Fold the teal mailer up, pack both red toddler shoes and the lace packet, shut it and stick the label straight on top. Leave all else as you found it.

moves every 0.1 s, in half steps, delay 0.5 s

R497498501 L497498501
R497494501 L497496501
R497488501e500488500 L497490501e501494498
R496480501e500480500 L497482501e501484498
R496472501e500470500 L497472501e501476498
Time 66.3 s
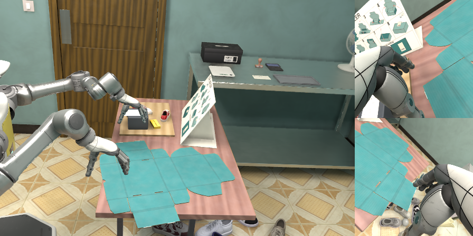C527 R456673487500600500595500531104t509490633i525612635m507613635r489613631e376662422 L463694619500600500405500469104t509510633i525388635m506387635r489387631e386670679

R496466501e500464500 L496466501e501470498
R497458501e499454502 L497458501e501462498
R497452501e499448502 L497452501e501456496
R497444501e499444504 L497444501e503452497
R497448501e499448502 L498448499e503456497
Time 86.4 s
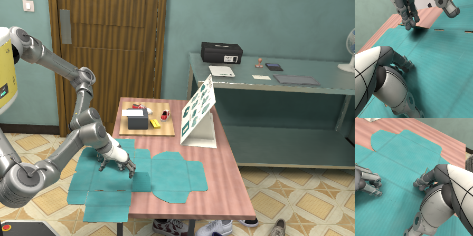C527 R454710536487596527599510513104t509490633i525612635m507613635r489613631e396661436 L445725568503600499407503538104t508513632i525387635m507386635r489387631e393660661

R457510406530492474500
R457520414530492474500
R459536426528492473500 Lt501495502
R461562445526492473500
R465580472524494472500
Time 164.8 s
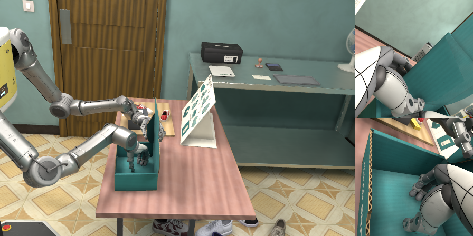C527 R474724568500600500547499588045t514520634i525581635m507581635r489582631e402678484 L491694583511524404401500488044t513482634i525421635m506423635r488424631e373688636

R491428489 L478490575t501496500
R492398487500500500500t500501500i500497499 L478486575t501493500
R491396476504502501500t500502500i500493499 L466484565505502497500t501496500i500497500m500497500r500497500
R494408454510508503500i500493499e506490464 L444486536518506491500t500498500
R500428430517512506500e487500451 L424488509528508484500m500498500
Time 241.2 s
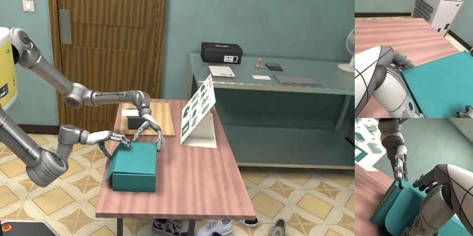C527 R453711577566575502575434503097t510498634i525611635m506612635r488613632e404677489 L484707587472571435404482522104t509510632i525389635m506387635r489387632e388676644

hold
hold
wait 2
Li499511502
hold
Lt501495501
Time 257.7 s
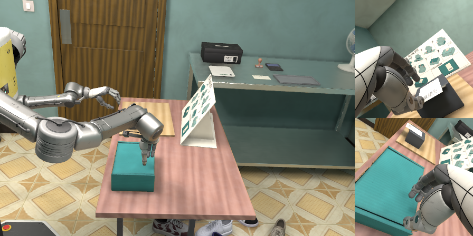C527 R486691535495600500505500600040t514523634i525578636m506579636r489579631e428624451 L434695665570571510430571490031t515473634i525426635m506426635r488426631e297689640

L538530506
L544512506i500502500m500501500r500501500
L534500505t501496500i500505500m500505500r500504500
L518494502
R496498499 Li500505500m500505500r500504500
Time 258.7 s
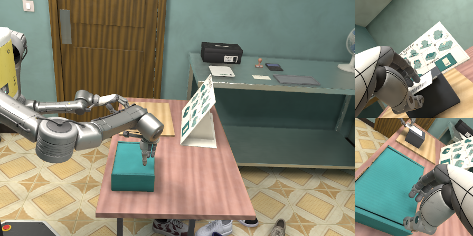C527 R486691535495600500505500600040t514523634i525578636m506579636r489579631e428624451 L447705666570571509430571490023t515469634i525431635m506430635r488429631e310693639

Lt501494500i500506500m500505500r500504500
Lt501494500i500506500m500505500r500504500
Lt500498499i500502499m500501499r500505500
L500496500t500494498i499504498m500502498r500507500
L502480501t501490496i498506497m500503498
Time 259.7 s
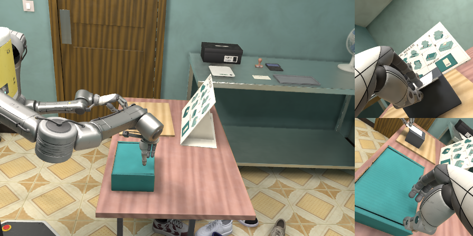C527 R486691535495600500505500600040t514523634i525578636m506579636r489579631e428624451 L447705666570571510430571490004t517461634i525442636m506441635r488444631e310693640

L516446501t499495498
L513444500t499494498
L506444500t499494498m499503499
L500446500t499494498
L498464499t498494498
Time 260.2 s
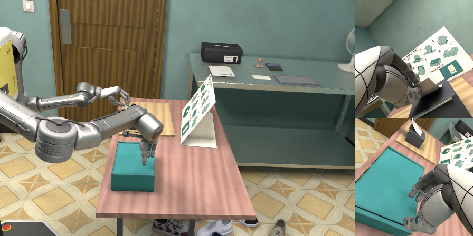C527 R486691535495600500505500600040t514523634i525578636m506579636r489579631e428624451 L451690667570571510430571490000t517457633i525445635m507443634r488446630e315692645

Lt498494498m500503498
Lt498494498
Lt498494498
L499498491t498494498
L506498458t497494498
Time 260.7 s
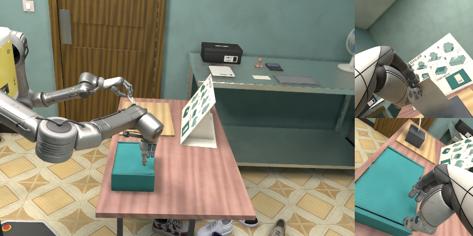C527 R486691535495600500505500600040t514523634i525578636m506579636r489579631e428624451 L453678667570571510430571490000t517457633i524445635m506443635r488446630e319690651

L514498420t497494498
L517496396t497494498
L518496392t497494498
L516498394498502499500t497494498e533522426
L517496396t497494498e527512456
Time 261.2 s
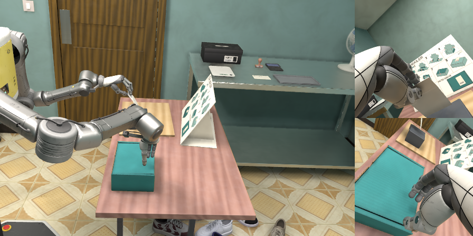C527 R486691535495600500505500600040t514523634i525578636m506579636r489579631e428624451 L453678666570571510430571490000t517457633i524445635m506444634r488446630e320692649

L517496398t496495498m500503498e525506481
L517498398500502500500t496495498e528502492
L517500398t496495498e532502498
L517500396497504501500t496494499m500503499e539500504
L517498396t496494499e547498511
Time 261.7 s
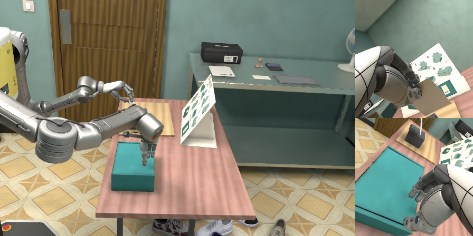C527 R486691535495600500505500600040t514523634i525578636m506579636r489579631e428624451 L458678640570571509430571490000t517457633i524445635m506444634r488446630e328699629

L517496398t496494498i499504498e550496502
L517498398t496494498i499505498m500504498e557496500
L515498396498502499500t496494498e563494500
L517498398t496494498e568492497
L517496398498504499500t496494498e578486498
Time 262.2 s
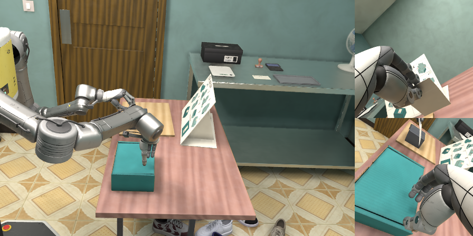C527 R486691535495600500505500600040t514523634i525578636m506579636r489579631e428624451 L463677611570571508430570490000t517457633i524445635m506444634r488446630e336699628

L517498398t496494498e581484491
L517498398t496494498m499504498e586480488
L517498396t496494498e597472488
L514496406499502502500t496494498e596468489
L509498442t496494498e563476493
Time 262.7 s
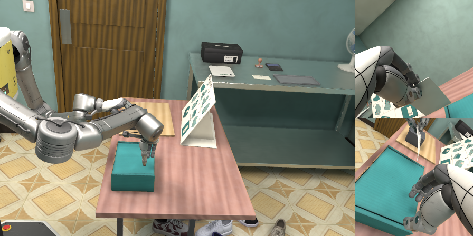C527 R486691535495600500505500600040t514523634i525578636m506579636r489579631e428624451 L468677584571571507430571490000t517457633i525445635m507444634r488446630e352697626

Lt496493498m500504498
L496498499t496493498
Lt496493498
L497500501t496493498
L503516503500502500500t496493498
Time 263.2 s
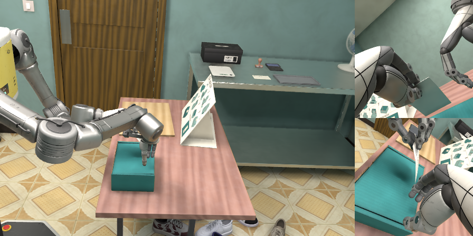C527 R486691535495600500505500600040t514523634i525578636m506579636r489579631e428624451 L472677560570571506430571491000t517457633i525445635m506444634r488446630e373691623

L508534502t496493498m500505498
L510544503498504499500t496493497
L505542504t496493497
L491536503t496493497e489502513
R496498505 L475534500t496492497
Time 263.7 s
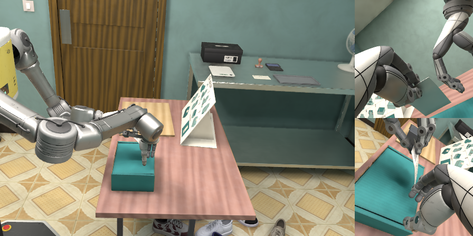C527 R486691535495600500505500600040t514523634i525578636m506579636r489579631e428624451 L472677560570571506430570491000t517457633i525445635m506444634r488446630e373691623

R493506523 L466532500t501489496i499506498m500502499
R488514544 L466534500t501489496
R484520556 L473536499t501489496
R483520560500498500500 L477538501t501489497
R483520558 L481540500t501490497
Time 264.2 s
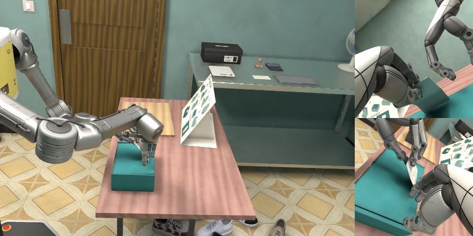C527 R486691535495600500505500600040t514523634i525578636m506579636r489579631e428624451 L473688560570571504430571492000t517459634i524445635m507445634r488446630e369692626

R486518554 L483538501t501490497m499503499e491502508
R491510535 L489524501t501490497e498500508
Lt501490497
Lt501490497
R496500499 Lt500491497
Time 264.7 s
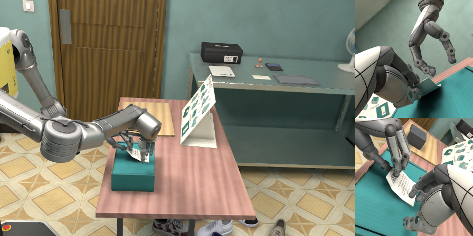C527 R483696548494600500504500600040t514523634i525578636m506579636r489579631e430628459 L465699560571571504430571492000t517458634i525446635m507445634r488446630e362695627

Lt500491497
Lt500490497
R497496501 Lt500490497
R497496503 L499500502t500491497
Lt500491497
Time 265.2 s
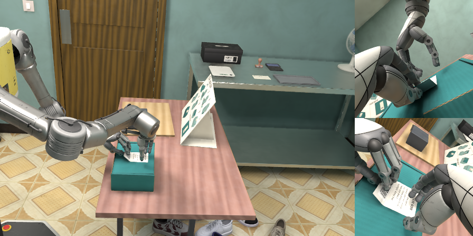C527 R482698552495600500504500600040t514523634i525578636m506579636r489579631e431629462 L464702560571571504430571492000t517458634i525446635m506445635r488446631e361695628

Lt500491497
Lt500491497
Lt500491497
R497506503496500499500 Lt500491497
R495520509490500499500 Lt500491497
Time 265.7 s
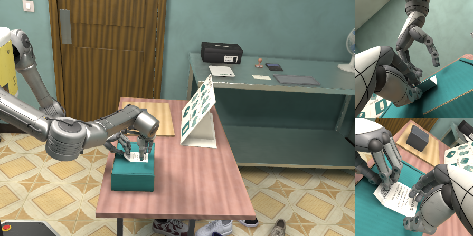C527 R482698553495600500504500600040t514523634i525578636m506579636r489579631e431629462 L464702560570571504430570492000t517458634i525446635m506445635r488446631e361695628

R494528511489500501500e508500528 Lt500491497
R495526509492500499500 Lt500491497
R497522501494500498500 L497498501t500495498i499503499m500502499
R496520499494500498500 L497496501t500501500i500501500m500501500r500501500
R497522495 L496492501i500499500m500499500r500499500
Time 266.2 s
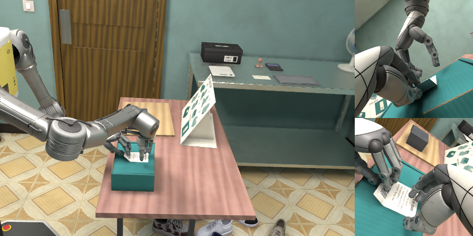C527 R482699553495600498504502600040t514523634i525578636m506579636r489579631e431630464 L464702560570571504430570492000t517458634i525446635m506445635r488445631e361695628

R497522495496500501500m500502501 L494492500
R498522493 L487492500t500500499i500498500m500498500r500498500
Ri500502501m500504502 L481492500i500498500m500498500r500498500
L475492498501500503500t500503499i500494500m500494500r500494500
Rm500505503 L469492498500502506500t500503499i500492500m500493500r500491500
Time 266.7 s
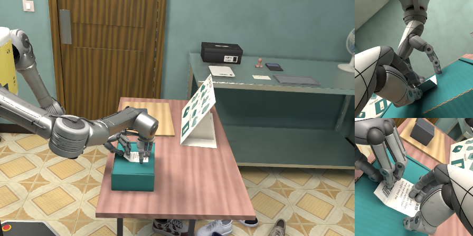C527 R481703555496600493504507600039t514523634i525578635m506577634r489579631e432630467 L464702560570571504430570492000t517460634i525446635m506445635r488446631e361694628

Ri499504501m500506503 L465490497499502510500t500503499
Ri499506501m500507503 L461486496499500515500t500503500i500496501
Ri499506502m500508504 L464486494499500515500
Ri499507502m500509504
Ri499508502m499509504 Lm500499501
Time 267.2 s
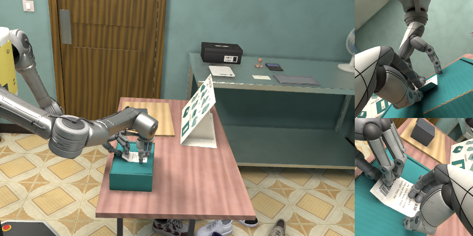C527 R481703555496600494504507600037t514523634i526576635m507576634r489579631e432630467 L461702560570572504429570492007t516464634i525441635m506440635r488441631e359695628

Rm499509504
Ri499508502m499510504
R501510496i499509502m499510504 L496494499
R501490496m499510504 L501494498
R480482498496504501500i499507501m499509503 L506498500t500498500
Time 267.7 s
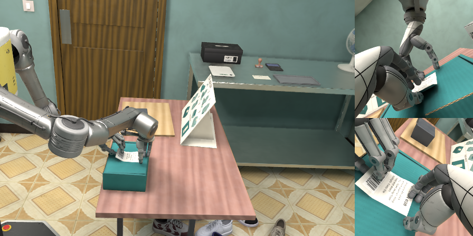C527 R481703554496600494503507600037t514523634i525576635m507576634r489579631e432630467 L456701560563577504423563492014t516466634i525436636m506436635r488435631e355696627

R441486500499508502500i500500499 L504498501t500497500
R429498498500508500500i501495499m500496498
R455512496498504499500i501495499m501493497
R484522497496502501500 Lt500499500
R500526500i500498500m501497499
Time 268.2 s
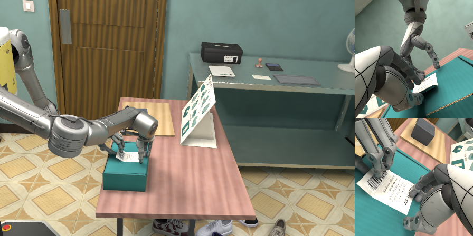C527 R481702554496600492504508600045t514523634i524584637m506584638r489579631e432629465 L456700559563578504423563492016t516467634i525436636m506435636r488435631e356696626

R501528498496500501500
R500538494493500502500m500500501
R499542491491500501500m500502502 L498502499
Ri500504501 L496502501
Rm500505503r500501500 L492504499
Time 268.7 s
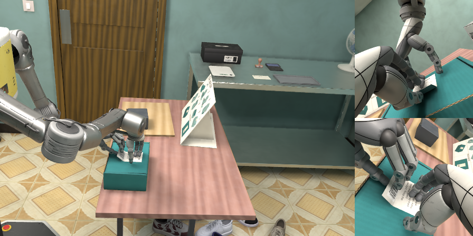C527 R471703554495600492509509599039t514523634i525578635m507578634r489579631e430630460 L456700559563578504423563492013t516464634i525436636m506435636r488435631e356696626

Ri500506502m500506503 L490504499e496502505
Ri500507503m500507504e503504509 L487502500
Ri500508503m500508504 L485500499
Ri500509503m500509505 L481500500499500504500
Rm500510505 L479498499500500506500
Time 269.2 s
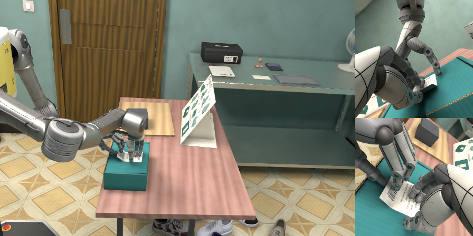C527 R471704555496600492508509599036t514523634i525575634m507574633r489578631e430631461 L454700560563578504423563492012t516464634i525436636m506435636r488435631e355696626

Ri500510503 L485498499500500506500
Ri500510503m499511505 L494500498501500504500
R500542487i500511502
Ri500511502m499512504
Ri500512502
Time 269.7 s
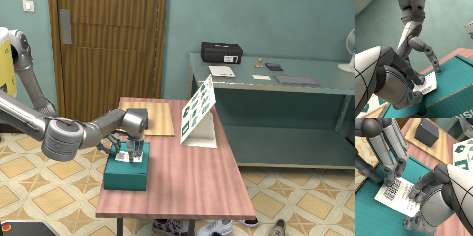C527 R471704554496600492508508599037t514523634i525575634m507575634r489579631e430630461 L449700559561579503422562492012t516464634i525436636m506435636r488435631e352697627

Rm500512504
Rm500512505
Ri501512502m500513505 L508502502
L510504503
Ri501513502m500513505
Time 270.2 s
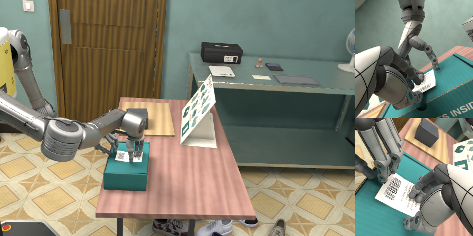C527 R471703554497600492508508599038t514523634i524577635m506577634r489579631e430630461 L448700559560580504421560492012t516464634i525436636m506435636r488435631e351697626

Rm500514505
hold
Ri500513501
R506526496492500506500i500514501m499514505 L502488513t499503500i500496500m500497500r500497501
R519496500494498511500 L503462535t499507500i500493500m500493500r500493501
R503482505497498510500m499514505 L505448556501504504500t498510500i500490500m500491500r500490500e507486549
R456486507498500506500i500497500 L505452573500510506500t498511500i500489500m500490500r500489500e510478573
R432498501i500490499m500504500 L501460580502514507500m500493500e507470589
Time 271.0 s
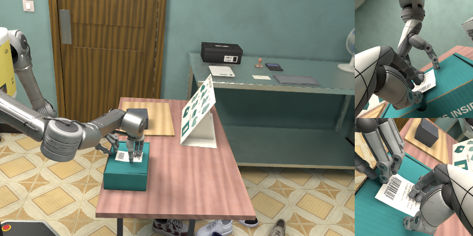C527 R471703554497600492508508599039t514523634i525577636m507578635r489579631e430630461 L449701559560580504421560492012t516464634i525436636m506435636r488435631e352697627

R453510497i500489499m501494499 L500468582501516509500e506462597
R485518495m501489497 L504476583503518511500e508452604
R499526496m501489497 L512482586503518511500e507444607
R501516496m500491497 L512482586503518511500e504436609
R500490500m500496499 L510480585503518511500e500424608
